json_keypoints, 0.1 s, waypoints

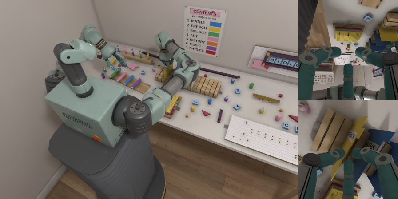R 632 -66 135, 24 0 -97, 0 -100 0, 15, tips 0 -16 147, 14 8 147, -13 8 146. L 381 110 272, 6 -57 -82, 82 50 -29, 29, tips 0 23 147, 19 -11 147, -20 -11 147. Base. Camera -271 -497 996, 52 37 -77, 46 -88 -10
{"right": {"points": [604.2, -65.7, 251.2, 632.5, -48.7, 134.5, 632.5, -83.6, 134.6], "thumb": [0.0, -15.5, 147.1], "index": [13.5, 7.9, 146.6], "middle": [-12.9, 8.1, 146.1]}, "left": {"points": [373.3, 178.4, 369.5, 401.1, 121.9, 264.4, 360.8, 97.2, 278.6], "thumb": [0.0, 22.9, 146.8], "index": [19.4, -11.1, 146.8], "middle": [-19.7, -11.4, 146.8]}, "base": [0.0, 0.0, 0.000]}

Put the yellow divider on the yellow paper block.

{"right": {"points": [608.2, -65.9, 231.5, 637.2, -49.3, 115.0, 637.2, -83.8, 115.2], "thumb": [0.0, -15.4, 147.1], "index": [12.7, 8.6, 146.6], "middle": [-13.0, 8.1, 146.0]}, "left": {"points": [373.4, 176.9, 369.5, 401.4, 120.5, 264.3, 360.7, 95.6, 278.6], "thumb": [0.0, 22.8, 146.8], "index": [19.8, -11.2, 146.9], "middle": [-20.0, -11.5, 146.9]}, "base": [-0.5, 0.2, 0.000]}
